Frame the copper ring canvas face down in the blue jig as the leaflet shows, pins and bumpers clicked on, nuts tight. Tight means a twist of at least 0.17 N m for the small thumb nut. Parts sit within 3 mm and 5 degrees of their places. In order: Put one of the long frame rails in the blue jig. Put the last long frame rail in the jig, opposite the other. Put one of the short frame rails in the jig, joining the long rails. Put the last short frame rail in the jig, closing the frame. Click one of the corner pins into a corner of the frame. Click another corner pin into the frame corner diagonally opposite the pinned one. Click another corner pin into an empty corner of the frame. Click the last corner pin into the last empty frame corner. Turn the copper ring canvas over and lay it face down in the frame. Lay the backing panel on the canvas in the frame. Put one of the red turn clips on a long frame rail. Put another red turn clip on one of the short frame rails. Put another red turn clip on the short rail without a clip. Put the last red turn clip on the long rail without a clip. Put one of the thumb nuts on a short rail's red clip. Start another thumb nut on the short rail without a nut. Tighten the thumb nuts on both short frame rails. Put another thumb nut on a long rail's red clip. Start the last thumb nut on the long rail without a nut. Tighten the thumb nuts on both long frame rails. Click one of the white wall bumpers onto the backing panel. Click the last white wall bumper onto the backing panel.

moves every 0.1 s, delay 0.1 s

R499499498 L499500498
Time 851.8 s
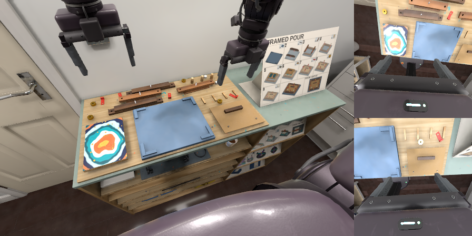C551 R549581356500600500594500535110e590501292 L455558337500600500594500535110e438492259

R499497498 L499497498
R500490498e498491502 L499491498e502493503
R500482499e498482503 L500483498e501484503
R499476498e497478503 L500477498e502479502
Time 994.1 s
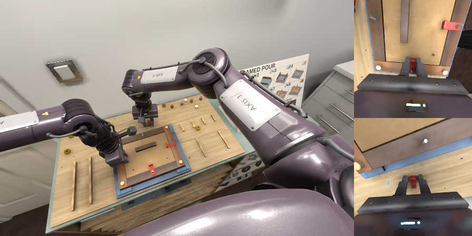C551 R464656361500600500401500487028e520553323 L448646312512599505535501406015e388548263

hold
hold
hold
hold
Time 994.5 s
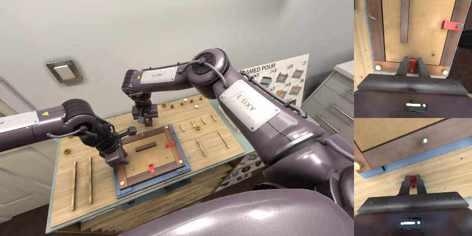C551 R464656361500600500401500487015e520553323 L448646312512599505535501406028e388548263

L501499499
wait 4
R502486499 L501487499
R502472498 L499476500500500500508
R502463496 L490473504500498500500
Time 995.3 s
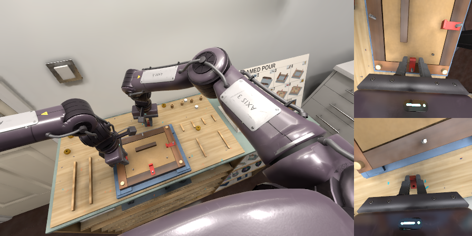C551 R464654361500600500401500487015e521551323 L448644312513599505535501406028e388547262

R502463490500499500500 L479477509500496500500
R501469478500495500500 L465487514500493500500
R500477464500491500500 L455496519500491500500e494496490
R499487451500489499500 L450500521499490500500
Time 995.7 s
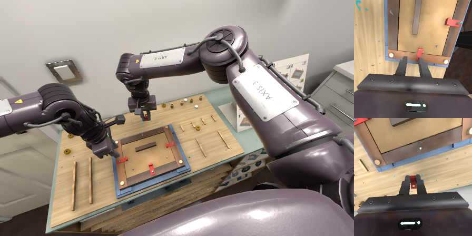C551 R464639357499600500401500483015e526541324 L438635316512599506541501409036e384543258

R499496445499488499500e504489499 L449499522500490501500
R500503455499490500500e500495499 L450500521500490501500
R501506471499493500500e499502500 L450499521500490500500
R501505486 L451499521500490500500
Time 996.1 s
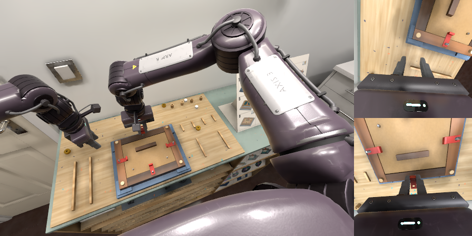C551 R463636336500600500405500468015e531536325 L416635326511599507554500416036e383543255

R501502496500499500500 L451500522501490501500
L451500522501490501500
L451499521500490500500
R502499499 L453498520500490500500
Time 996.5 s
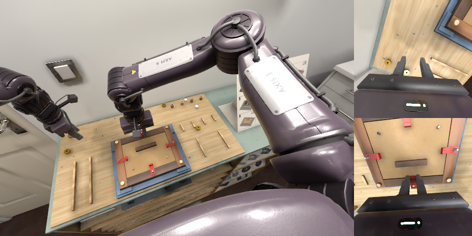C551 R463637333501600500406500465015e530536324 L393635336510599509566500425036e384544257

L456501518501490501500
L467508514501493501500
L480516509500496501500
L492519504501498501500
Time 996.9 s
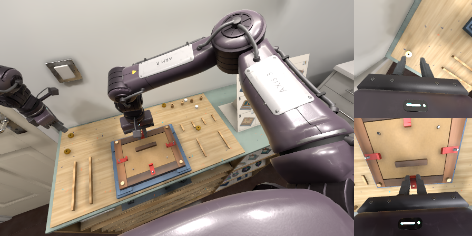C551 R463637333500600500406500465015e531536325 L374637344510599510576499435036e392548267

L499518500
L500511498
L502503497500499500500
hold
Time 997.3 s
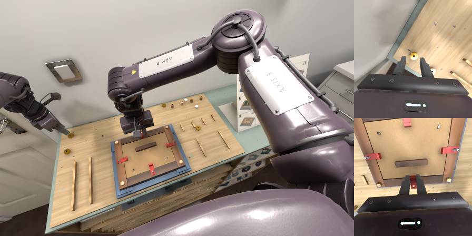C551 R463637333500600500406500465015e531536324 L371644345509599511577500436036e395553270

hold
hold
L502499498
hold
R502500499
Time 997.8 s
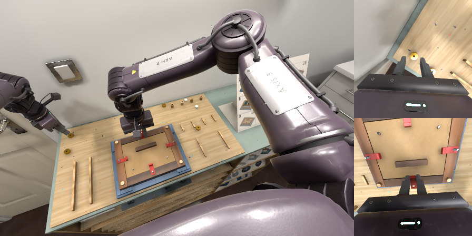C551 R463637333500600500406500465015e531536324 L371644345509599511577500437036e395554270

hold
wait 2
R501505503500499501500
R501510506
R501509504
